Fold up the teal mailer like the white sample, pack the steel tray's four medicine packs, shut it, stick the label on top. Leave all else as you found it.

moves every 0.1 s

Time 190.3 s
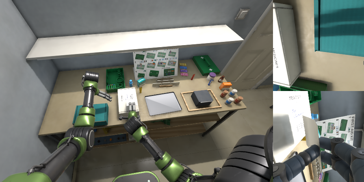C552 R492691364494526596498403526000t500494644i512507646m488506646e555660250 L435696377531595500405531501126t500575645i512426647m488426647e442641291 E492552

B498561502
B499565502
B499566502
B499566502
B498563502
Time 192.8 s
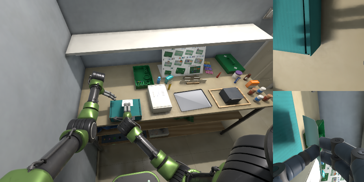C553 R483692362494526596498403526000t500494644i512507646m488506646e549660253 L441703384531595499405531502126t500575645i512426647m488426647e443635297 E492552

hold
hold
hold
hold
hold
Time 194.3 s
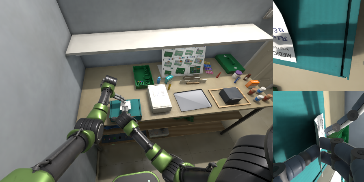C552 R480703362494548587497412548000t500495644i512506645m488506646e543659260 L459711382531595499405531501126t500575645i512426647m488426647e450635298 E492552

R500505497482500499500 L506509498
L502513499
L502517499
L502518498
L502514498
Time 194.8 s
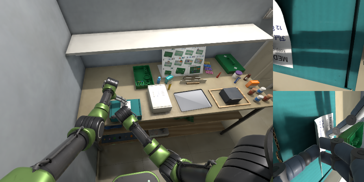C552 R480705362494562579496421561000t500495644i512506645m488506646e540658264 L461716382532595500405532502126t500575645i512424646m488423646e451633299 E492552

Rt500519490i500481490m500481490
Rt500507497i500493497m500493497 Lm500504501
Rt500499500i500501500m500501500 Li500505502m500506502
Rt500498500i500502500m500502500 Li500506503m500507502
Rt500497500i500503500m500503500 Li500507503m500508503
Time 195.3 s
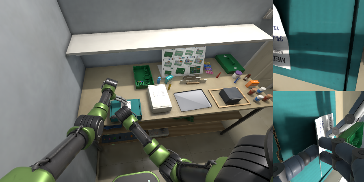C552 R480705362494562579496421561000t500494644i512508646m488508646e540658264 L461717383534594500406534502126t500575645i512422645m488422644e451633301 E492552

Rt500496500i500504500m500504500 Li500508503m500509503
Rt500491500i500506500m500507500 Li500509504m500509504
Rt500490501 Lm500510504
Rt500490501i500504500 L501505497i500509504
Rt500493501 Li500510504m500511505
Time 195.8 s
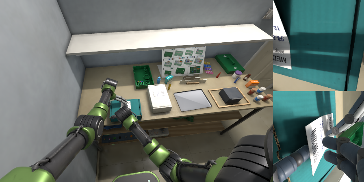C552 R480705362494562579496421561014t500483645i512514646m488514646e540658265 L461717383534594500406534502126t500575645i512423645m488423645e450633301 E492552

Rt500495501i500502501 Li500510504
Li500511504m500512505
Rt500500501 Lm500512505
Rt500501500 Li500511504m500513505
Rt500502500 Li500511504
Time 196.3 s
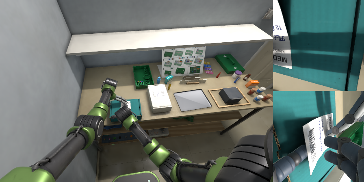C552 R480705362494562579496421561019t500479646i512516647m488515646e540658265 L461717383534594500406534502126t500575645i512424646m488424646e450633301 E492552

Rt500503500 Li500512504m500513505
hold
Rt500503500 Lm500514505
Li500512505
Rt500502499
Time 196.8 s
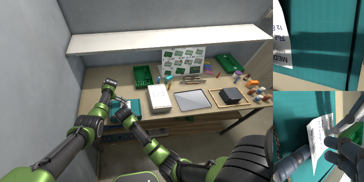C552 R480705362494562579496421561016t500483646i512516647m488515646e540658265 L461716383535594500406535502126t500575645i512425646m488424646e450633301 E492552

R501500501 Lm500515505
Li500513504
hold
Lm500515505
Li500513504
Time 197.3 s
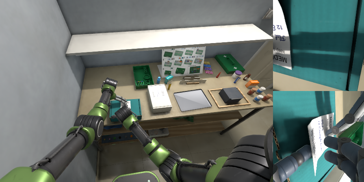C552 R480705362494562579496421561014t500484645i512516647m488515646e540658265 L461716383535594500406535502126t500575645i512426646m488425646e450633301 E492552

hold
Lm500515504
R500499499
R500497498 Lm500516504
R501495496t500499501
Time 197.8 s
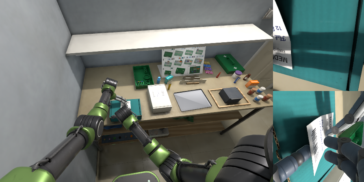C552 R480705362494562579496421561014t500484645i512516647m488515646e540658265 L461716383535594500406535502126t500575645i512426646m488426646e450633301 E492552

R501495493 Li500513504m500515505
R501495490
R501497488
R501498484t500501499 Lm500516505
R501498481t500502498 Lm500517506
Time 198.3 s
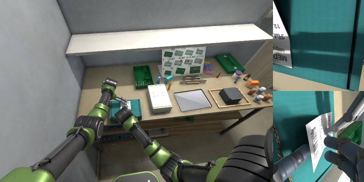C552 R480704359494561579496421561017t500482647i512516647m488515646e541659262 L461717383535594499406535503126t500575645i512425646m488425646e450633300 E492552

R501498477 Li500514505
R502497475t500502498
R505498474t500498499i500502500m500503501 L499500497i500514505
R509497474t500497499 L498490498
R513495474t500494500i500505500m500506501 L497480496m500516505
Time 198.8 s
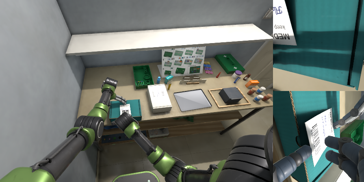C552 R482703351494562579496421561018t500482645i512517647m488517647e545660257 L461716383534594500406534502126t500575645i512429648m488428648e450633300 E492552

R516494474m500504500 L497474493i500510503
R519493475t500495501i500506500m500506500 L499475485i500503500m500507502
R522492478501500500500 L502482473i500491497m500491497
R525491482502500500500t500495501i500506500m500506500 L503493464i500488496m500486496
R527491485503500500500t500496500i500504500 L503503459m500487496
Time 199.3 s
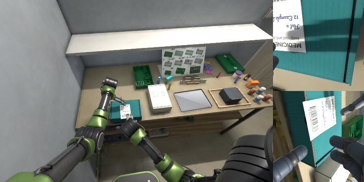C552 R490700341494561579496421561033t500475646i512525647m488525647e554660249 L461708375531595500405531501126t500575645i512430648m488431649e450641290 E492552

R528491487t500494500i500505500m500505500 L502511466m500492497
R529491488503500500500 L502518478
R529491489t500494500i500505500m500505500 L502522489
R529491489503500500500t500496500 L502524496
R529489490t500495500i500506500m500506500 L501521498
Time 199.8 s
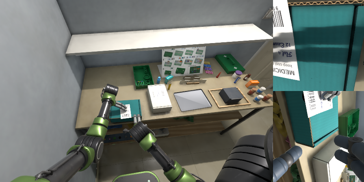C552 R501696337494558581496419558046t500467646i512531647m488531647e562659240 L462716368531595499405531501126t500575645i512427647m488426646e450647283 E492552

R528488491
R528486493t500495500i500506500m500506500
R527485495t500496500 Lm500503501
R527484496t500494500i500506500m500506500 Lm500504502
R528484496 Lm500505502
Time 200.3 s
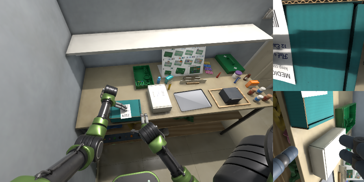C552 R511691335494558581496418557058t500462646i512537647m488537647e567658233 L461717369533594500406533502126t500575645i512424645m488423645e450646284 E492552

R523486497 L500496498i500504502m500506503
R516491497 L499483498
L492467495i500505502m500506503
L483454489i500502501
L475450481504499501500i500499500m500499500
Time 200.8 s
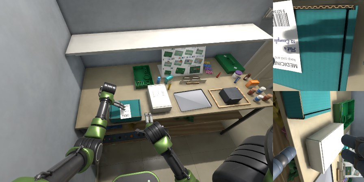C552 R517688334494558581496418557064t500459646i512540647m488540647e567657228 L459709367531595500405531501126t500575645i512428647m488429648e449648281 E492552

L471454475510497500500m500498499
L471461470516495500500
L472466468520493500500
L477473472519494500500m500499499
L485483481
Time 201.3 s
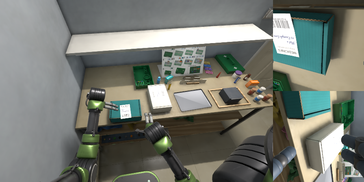C552 R517688334494557582496418557064t500459646i512540647m488540647e568657228 L448693357530593522405531501126t500575645i512426647m488427647e445656262 E492552

hold
L498497497
hold
hold
hold
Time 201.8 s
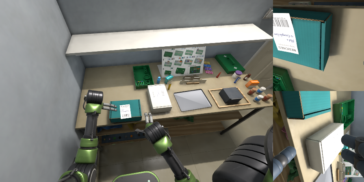C552 R517688334494558582496418557064t500459646i512540647m488540647e568657228 L447692355530592525405531502126t500575645i512426647m488426646e444657257 E492552

hold
hold
R500499498
hold
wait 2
R492507499503499500500 L496510508494502500500
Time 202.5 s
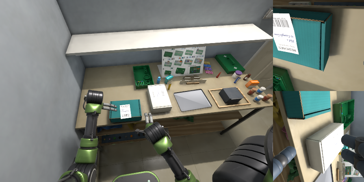C552 R517688334494558582496418557064t500459646i512540647m488540647e568657228 L447692355530592525405531502126t500575645i512426647m488426646e444657258 E492552

R484514499505498501500t500506499i500495499m500495499 L491522518487504500500
R477521499507497501500t500503500i500497500m500497500 L487532526482506500500
R475523500508497501500t500505500i500495500m500495500 L486536529480506500500
R474523499509497501500t500505500i500495500m500495500 L489539526485505501500
R474523499509497501500t500505500i500495500m500495500 L492541522490503501500
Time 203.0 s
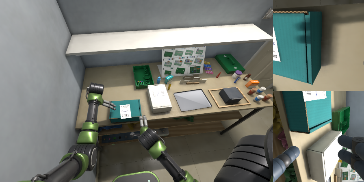C552 R509695334491550586495414550054t500464645i512535647m488535647e570657230 L443703364531595504405531501126t500575645i512426647m488426646e443651275 E492552

R474522499509497501500t500505500i500495500m500495500 L496537513
R474522500508497501500t500505500i500495500m500495500 L499531506
R474520502508497501500t500505500i500495500m500495500 L501525501
R473519504507498501500t500505500i500495500m500495500 L502522500
R472517506507499501500t500505500i500495500m500495500 L501515500
